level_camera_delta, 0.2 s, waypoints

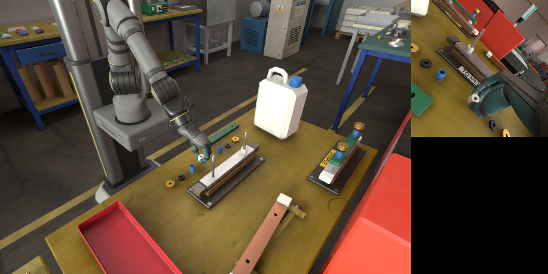R -13 464 529, 5 100 5, 72 0 -69, 11, tips 13 24 104, 21 49 106, 5 47 105. Base. Camera 497, 0 59 81, 100 0 0

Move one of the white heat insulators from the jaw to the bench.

R500517501500500500489t502511497i498491497m500497499 B500500500
